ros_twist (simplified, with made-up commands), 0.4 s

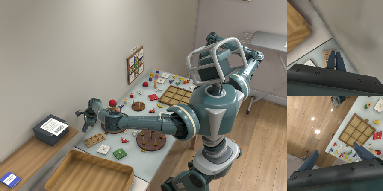R 390 -429 302, 0 1 -100, 42 91 1, 110. L 574 487 111, 18 38 -91, 91 -42 0, 5. Base. Camera -520 916 1241, 61 -50 -61, -64 -77 -1

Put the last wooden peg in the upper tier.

right_twist: {linear: {x: 0.000, y: 0.000, z: 0.000}, angular: {x: 0.00, y: 0.00, z: 0.00}}
right_gripper: {position: 0.110}
left_twist: {linear: {x: -0.015, y: -0.058, z: 0.209}, angular: {x: 0.00, y: 0.01, z: -0.14}}
left_gripper: {position: 0.000}
cmd_vel: {linear: {x: 0.000, y: 0.000}, angular: {z: 0.000}}
